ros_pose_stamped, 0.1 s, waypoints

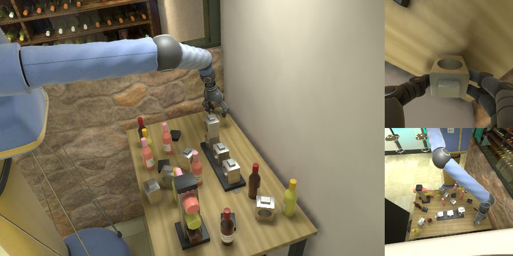R 943 169 81, 22 12 -97, -50 87 0, 62, tips 0 -42 176, 15 42 178, -15 42 178. Base. Camera 464 -1070 1010, 20 77 -61, 95 -31 -8
pose: {position: {x: 0.9434, y: 0.1690, z: 0.0809}, orientation: {x: -0.255, y: 0.959, z: 0.030, w: 0.121}}
gripper: {position: 0.0622}
thumb: {thumb_x: 0.0000, thumb_y: -0.0424, thumb_z: 0.1762}
index: {index_x: 0.0152, index_y: 0.0423, index_z: 0.1778}
middle: {middle_x: -0.0152, middle_y: 0.0424, middle_z: 0.1776}
base: {forward: 0.0000, left: 0.0000, turn_left: 0.000}

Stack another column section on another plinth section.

pose: {position: {x: 0.9433, y: 0.1691, z: 0.0812}, orientation: {x: -0.253, y: 0.960, z: 0.030, w: 0.117}}
gripper: {position: 0.0471}
thumb: {thumb_x: 0.0000, thumb_y: -0.0222, thumb_z: 0.1717}
index: {index_x: 0.0152, index_y: 0.0264, index_z: 0.1748}
middle: {middle_x: -0.0152, middle_y: 0.0264, middle_z: 0.1748}
